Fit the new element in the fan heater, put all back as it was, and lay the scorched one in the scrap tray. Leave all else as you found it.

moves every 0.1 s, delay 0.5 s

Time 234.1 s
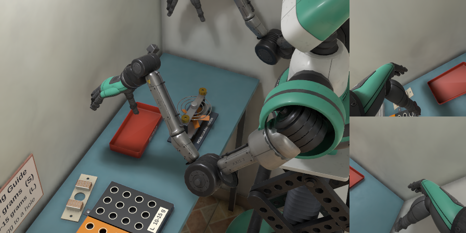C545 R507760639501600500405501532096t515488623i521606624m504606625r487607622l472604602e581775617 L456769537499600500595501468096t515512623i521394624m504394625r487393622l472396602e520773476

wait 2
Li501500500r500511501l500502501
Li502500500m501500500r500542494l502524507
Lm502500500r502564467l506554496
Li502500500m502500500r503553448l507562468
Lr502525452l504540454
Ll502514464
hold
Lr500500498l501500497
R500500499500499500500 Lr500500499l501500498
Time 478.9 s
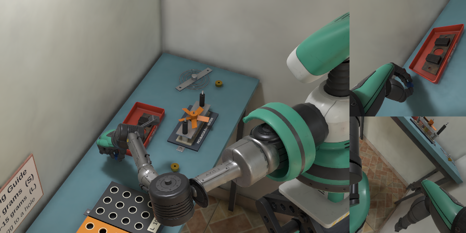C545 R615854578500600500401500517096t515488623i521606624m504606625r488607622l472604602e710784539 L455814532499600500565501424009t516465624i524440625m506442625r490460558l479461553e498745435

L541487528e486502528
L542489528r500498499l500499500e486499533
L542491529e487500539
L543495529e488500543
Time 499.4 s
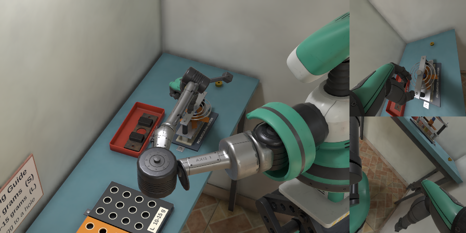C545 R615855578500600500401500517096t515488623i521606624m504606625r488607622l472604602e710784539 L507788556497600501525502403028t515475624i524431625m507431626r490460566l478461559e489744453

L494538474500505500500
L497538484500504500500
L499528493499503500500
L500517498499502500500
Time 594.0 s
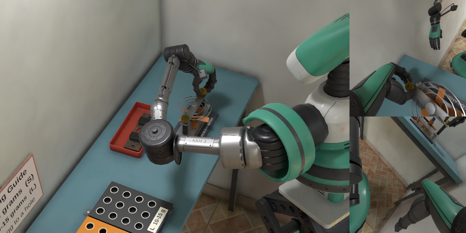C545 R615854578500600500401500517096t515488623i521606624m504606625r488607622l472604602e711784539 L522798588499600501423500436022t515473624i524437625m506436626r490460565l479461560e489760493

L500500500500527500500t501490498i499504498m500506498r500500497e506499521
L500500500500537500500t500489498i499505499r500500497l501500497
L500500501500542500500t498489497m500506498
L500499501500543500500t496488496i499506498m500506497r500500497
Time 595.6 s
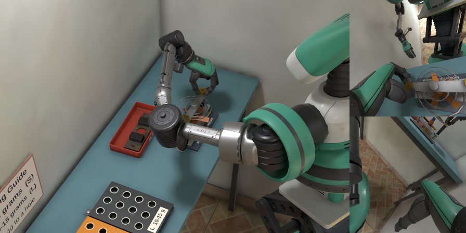C545 R615854578500600500401500517096t515488623i521606624m504606625r488607622l472604602e711784539 L522798587499600501400499497016t519470624i524440624m506437625r491459557l479460552e495761508

Lt498502500i500497500m500496500
Li500498499
Lt499501499
hold
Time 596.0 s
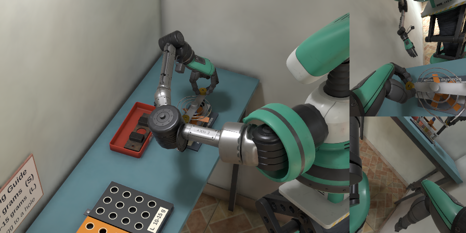C545 R615854578500600500401500517096t515488623i521606624m504606625r488607622l472604602e711784539 L522798588499600501400500491020t521472625i525437625m506436625r491459557l479460552e494761508

hold
L501500500i500499500r500500502l500500502
Lt498500501i499498501r500500504l500500503
L501500499r500501504l500501503
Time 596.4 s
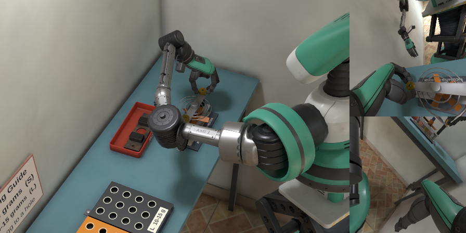C545 R615854578500600500401500517096t515488623i521606624m504606625r488607622l472604602e711784539 L522798588499600501400500490025t519474625i525435625m506432625r491460557l479460552e494761508

Lr500500502
Lr500500502l500500502
Lt499499499l500500502
L500498500r500500502
L500493500
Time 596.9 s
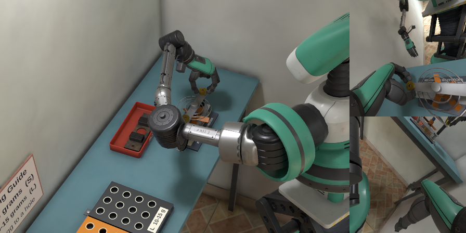C545 R615854578500600500401500517096t515488623i521606624m504606625r488607622l472604602e711784539 L522798588499600501400499490028t518475624i524433625m506432625r491460560l479460554e494761508

L501484500t499503500i500496500m500496500r500500502l501500501
L504472498t499508500i500491500m500491500l500500502e498486501
L508465496m500492500r499500502
L514464493r499500502l500500502
L518469491
L514478493
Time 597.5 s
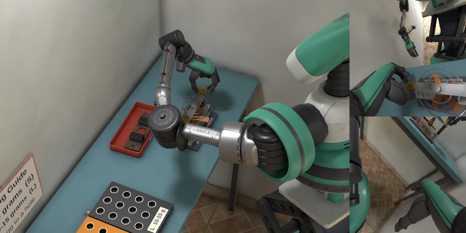C545 R615855578500600500401500517096t515488623i521606624m504606625r488607622l472604602e711784539 L522797588499600501400499490027t516475624i524432625m506432625r491460563l478461557e494761508

L509487496
hold
L501499500
hold
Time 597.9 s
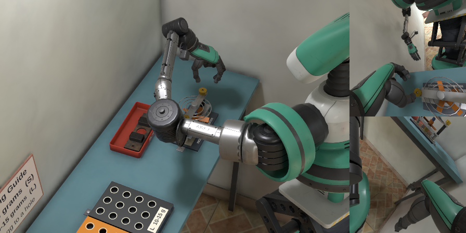C545 R615854578500600500401500517096t515488623i521606624m504606625r488607622l472604602e711784539 L526783587499600501400499490043t515482624i524424625m506423625r490460565l478461559e493755508

hold
hold
hold
hold
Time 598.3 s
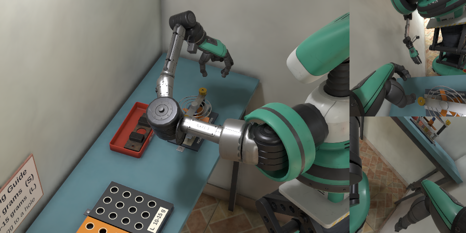C545 R615854578500600500401500517096t515488623i521606624m504606625r488607622l472604602e711784539 L530777585499600501400499490044t515483624i524423625m506423625r490460566l478461559e493753508

hold
hold
hold
hold
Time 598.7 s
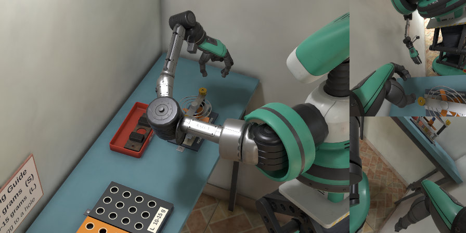C545 R615854578500600500401500517096t515488623i521606624m504606625r488607622l472604602e711784539 L530777585499600501400499490044t515483624i524423625m506423625r490460566l478461559e493753508

hold
hold
hold
hold
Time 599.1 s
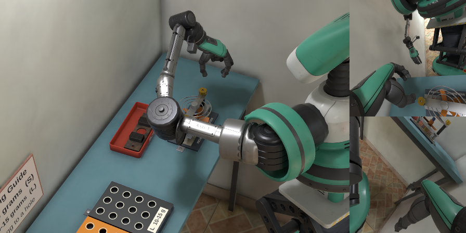C545 R615854578500600500401500517096t515488623i521606624m504606625r488607622l472604602e711784539 L530777585499600501400499490044t515483624i524423625m506423625r490460566l478461559e493753508

done
